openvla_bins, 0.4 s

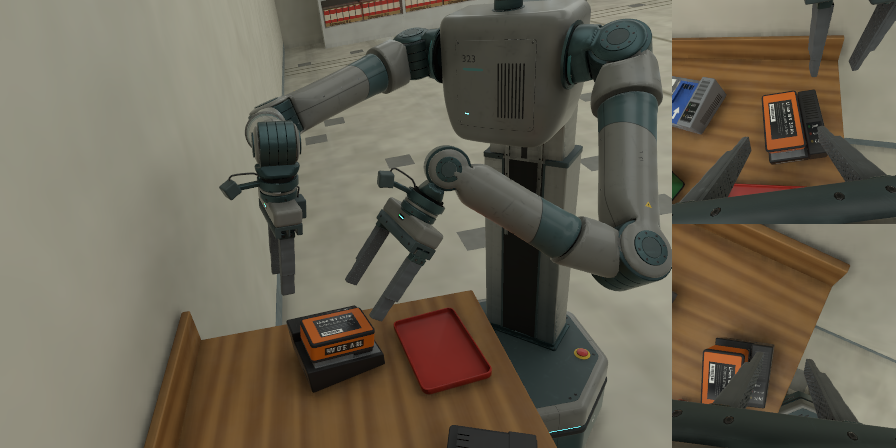R -99 99 921, -1 89 45, -34 -43 84, 63. L 52 123 868, -50 84 22, -34 -43 84, 103. Camera 684, -16 -85 -50

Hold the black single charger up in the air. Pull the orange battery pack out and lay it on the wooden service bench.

130 152 120 127 129 127 125 122 140 131 128 128 128 205
